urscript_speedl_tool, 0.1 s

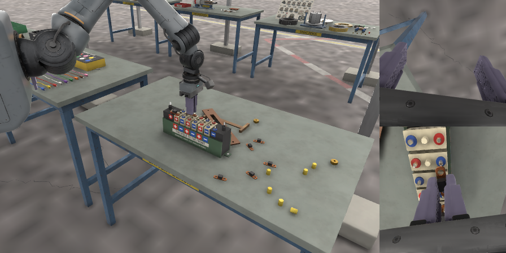R 9 506 957, 0 100 0, -53 0 -85, 12. L -768 512 1176, 0 100 0, -91 0 -40, 94. Base. Camera 660, 0 52 85, 100 -1 0

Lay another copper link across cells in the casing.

speedl(in_tool([-0.164, -0.114, 0.009, -0.01, 0.01, 0.34]), a=5) # right
rq_move(255) # right
speedl(in_tool([0.000, 0.000, 0.000, 0.00, 0.00, 0.00]), a=5) # left
rq_move(0) # left
set_base([0.000, 0.000, 0.00])
